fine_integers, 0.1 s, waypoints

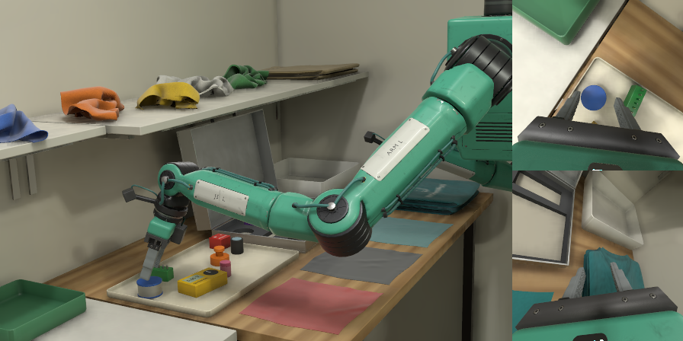R 409 -343 107, 59 -55 -59, 1 -73 69, 49. L 728 414 63, 36 9 -93, 25 -97 1, 66. Base. Camera -29 1687 585, 36 -91 -21, -93 -36 -4
40913,-34331,10655,22887,3016,7397,4880,72810,41430,6312,-30212,-3779,-5858,6553,0,0,0

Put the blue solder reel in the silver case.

40901,-34371,10647,22870,3099,7466,4880,72826,42062,4687,-30198,-3644,-5915,6553,0,0,0
